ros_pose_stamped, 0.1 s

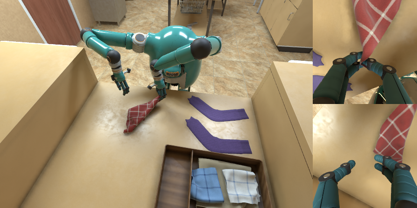R 345 -286 145, 10 4 -99, 57 82 9, 45, tips 0 -32 146, 12 30 147, -12 31 147. L 288 -45 63, 16 14 -98, -70 -69 -21, 0, tips 0 1 142, 12 -6 146, -12 -2 145. Base. Camera 1010 120 878, -62 -17 -77, -22 98 -5
right_pose: {position: {x: 0.3451, y: -0.2855, z: 0.1446}, orientation: {x: 0.300, y: 0.953, z: 0.032, w: 0.042}}
right_gripper: {position: 0.0448}
right_thumb: {thumb_x: 0.0000, thumb_y: -0.0316, thumb_z: 0.1455}
right_index: {index_x: 0.0115, index_y: 0.0300, index_z: 0.1468}
right_middle: {middle_x: -0.0115, middle_y: 0.0308, middle_z: 0.1470}
left_pose: {position: {x: 0.2880, y: -0.0448, z: 0.0630}, orientation: {x: -0.917, y: 0.384, z: -0.044, w: 0.098}}
left_gripper: {position: 0.0000}
left_thumb: {thumb_x: 0.0000, thumb_y: 0.0007, thumb_z: 0.1423}
left_index: {index_x: 0.0115, index_y: -0.0058, index_z: 0.1459}
left_middle: {middle_x: -0.0115, middle_y: -0.0019, middle_z: 0.1447}
base: {forward: 0.0000, left: 0.0000, turn_left: 0.000}

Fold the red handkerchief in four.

right_pose: {position: {x: 0.3453, y: -0.2854, z: 0.1448}, orientation: {x: 0.301, y: 0.952, z: 0.032, w: 0.041}}
right_gripper: {position: 0.0447}
right_thumb: {thumb_x: 0.0000, thumb_y: -0.0318, thumb_z: 0.1455}
right_index: {index_x: 0.0115, index_y: 0.0302, index_z: 0.1468}
right_middle: {middle_x: -0.0115, middle_y: 0.0310, middle_z: 0.1470}
left_pose: {position: {x: 0.2973, y: -0.0379, z: 0.0873}, orientation: {x: -0.911, y: 0.398, z: -0.048, w: 0.101}}
left_thumb: {thumb_x: 0.0000, thumb_y: -0.0144, thumb_z: 0.1326}
left_index: {index_x: 0.0115, index_y: 0.0099, index_z: 0.1382}
left_middle: {middle_x: -0.0115, middle_y: 0.0100, middle_z: 0.1382}
base: {forward: -0.0001, left: 0.0000, turn_left: 0.000}
